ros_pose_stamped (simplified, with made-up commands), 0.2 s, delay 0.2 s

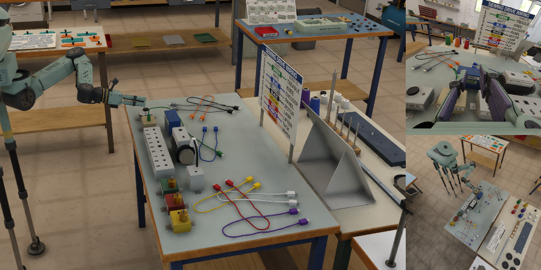R 768 -107 170, 97 2 -22, 7 -98 21, 26. Base. Camera 686 -2039 1060, 16 86 -49, 98 -18 1
pose: {position: {x: 0.7677, y: -0.1071, z: 0.1702}, orientation: {x: 0.776, y: 0.092, z: 0.621, w: 0.060}}
gripper: {position: 0.0258}
base: {forward: 0.0000, left: 0.0000, turn_left: 0.000}

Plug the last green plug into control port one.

pose: {position: {x: 0.7680, y: -0.1077, z: 0.1697}, orientation: {x: 0.776, y: 0.092, z: 0.621, w: 0.059}}
base: {forward: 0.0286, left: -0.0555, turn_left: -0.001}
